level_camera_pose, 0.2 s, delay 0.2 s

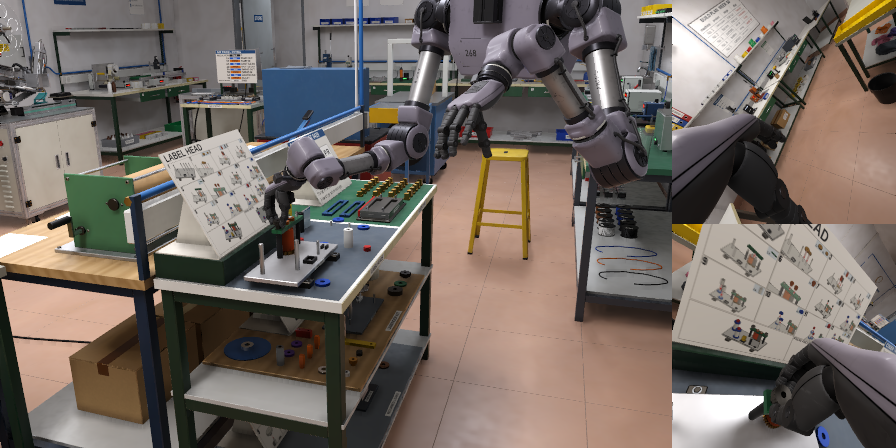R -165 487 1586, -2 100 2, -65 -3 76, 21, tips 15 29 124, 22 65 125, 5 65 125, -12 43 55, -28 40 50. L 241 228 1164, -1 98 -21, 84 12 52, 96, tips 15 12 123, 26 -105 124, 5 -106 125, -16 -106 122, -40 -102 103. Base. Camera 1424, -1 30 95, 100 2 0
R459622647498600502435497576021t500500500i500500500m500500500r500500500l500500500 L560557541499598479584512552096t500500500i500500500m500500500r500500500l500500500 B500500500

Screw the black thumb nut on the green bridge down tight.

R458622647501600503524497597007t500505499i500497499m500498499l500499500
